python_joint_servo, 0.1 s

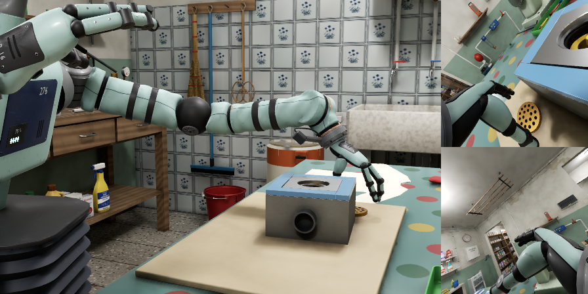R joints 16 39 58 125 -99 69 -154, 423 -399 353, 47 88 -3, 81 -42 42, 81, tips 13 -10 103, 18 89 104, 3 90 105. L joints 80 30 -30 43 78 -72 5, 757 175 55, 1 0 -100, -87 49 -1, 81, tips 12 10 103, 18 -89 104, 4 -89 105. Torso joints 146. Camera 581 -894 326, -10 98 -16, 100 10 -1
right.servo_j([0.271, 0.687, 1.013, 2.174, -1.725, 1.206, -2.693])
right.gripper.move(0.081)
right.move_thumb(0.013, -0.010, 0.103)
right.move_index(0.018, 0.089, 0.104)
right.move_middle(0.003, 0.090, 0.105)
left.servo_j([1.395, 0.529, -0.516, 0.748, 1.357, -1.259, 0.093])
left.gripper.move(0.081)
left.move_thumb(0.012, 0.010, 0.103)
left.move_index(0.018, -0.089, 0.104)
left.move_middle(0.004, -0.089, 0.105)
torso.move(0.146)

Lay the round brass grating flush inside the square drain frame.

left.servo_j([1.403, 0.519, -0.511, 0.710, 1.362, -1.244, 0.060])
left.move_thumb(0.013, 0.010, 0.103)
left.move_index(0.018, -0.090, 0.104)
